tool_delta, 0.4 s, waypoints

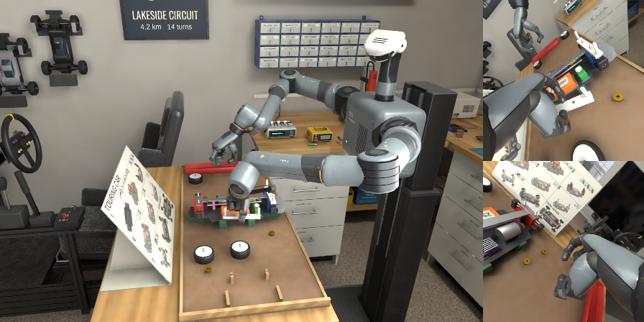R -67 603 1297, 0 100 0, -95 0 -32, 16, tips 17 23 107, 26 69 109, 6 44 75, -13 40 67. L 1 652 991, 0 100 -1, 21 -1 -98, 5, tips 17 -31 107, 25 -60 109, 6 -45 64, -13 -42 57. Base. Camera 737, 0 41 91, 100 -1 0

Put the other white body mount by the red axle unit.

R500500500500500500501t500500500i500500500m500500500r500500499 L468466487500499449495t501494498i499507497m500500500r500501500 B500500500
